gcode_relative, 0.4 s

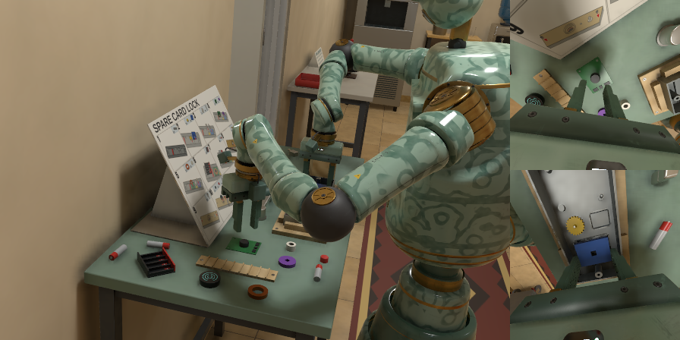R 346 -121 39, 0 0 -100, 100 1 0, 55. L 455 229 57, 0 0 -100, -70 -71 0, 32. Base. Camera 208 1251 613, 21 -90 -37, -96 -26 8

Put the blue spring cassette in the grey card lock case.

T1 G91 G1 X-0.3 Y0.1 Z-3.0 A0.0 B0.0 C0.0 S47.3
